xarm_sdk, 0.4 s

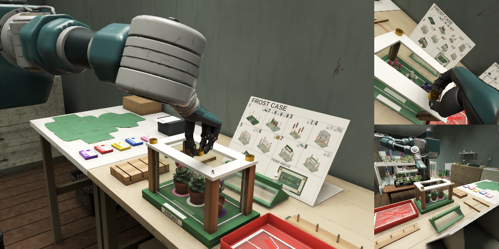R 403 -249 239, 0 0 -100, 100 4 0, 17, tips 14 30 124, 23 63 126, 5 61 125, -10 43 56, -22 42 51. Base. Camera -139 -849 565, 61 73 -30, 77 -64 1
arm.set_servo_cartesian([403.0, -249.4, 238.7, 179.8, 0.0, 92.4])
arm.set_gripper_position(150)
arm.move_thumb(14.5, 30.2, 124.1)
arm.move_index(23.5, 62.9, 125.7)
arm.move_middle(5.5, 61.5, 124.6)
arm.move_ring(-10.0, 43.1, 55.7)
arm.move_little(-21.9, 41.8, 50.7)
base.move(0.0, 0.0, 0.0)

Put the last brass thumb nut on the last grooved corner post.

arm.set_servo_cartesian([394.4, -316.6, 231.0, 179.6, 0.4, 97.8])
arm.set_gripper_position(19)
arm.move_thumb(17.0, 46.2, 118.9)
arm.move_index(22.0, 52.6, 122.6)
arm.move_middle(5.8, 55.3, 122.3)
arm.move_ring(-9.9, 42.7, 56.0)
arm.move_little(-21.3, 41.0, 51.2)
base.move(0.0, -0.1, 0.0)
